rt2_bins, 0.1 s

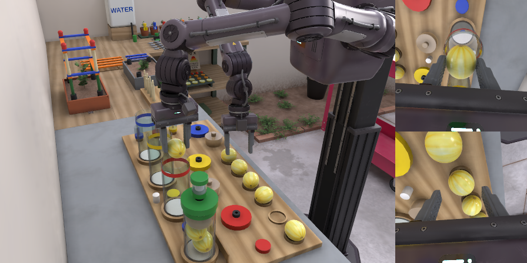R 369 49 99, 5 26 -97, -99 16 -1, 66. L 609 186 242, 1 0 -100, 99 10 1, 49. Base. Camera 766 952 727, -24 -84 -49, -96 27 -1

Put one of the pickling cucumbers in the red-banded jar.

0 128 128 128 128 128 128 102 127 128 126 128 128 128 146 128 128 128
